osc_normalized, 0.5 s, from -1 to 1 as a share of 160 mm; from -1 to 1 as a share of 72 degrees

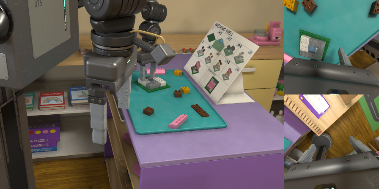R 450 -368 1151, 0 0 -100, 0 -100 0, 110. L 313 473 864, 2 -2 -100, -56 -83 0, 45. Base. Camera 610 -820 1437, -21 87 -45, 96 26 5

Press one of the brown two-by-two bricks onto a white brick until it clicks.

[0.000, 0.000, 0.000, 0.000, 0.000, 0.000, -1.00, 0.217, -0.710, 0.009, 0.013, 0.008, 0.108, 0.17, 0.000, 0.000, 0.000]
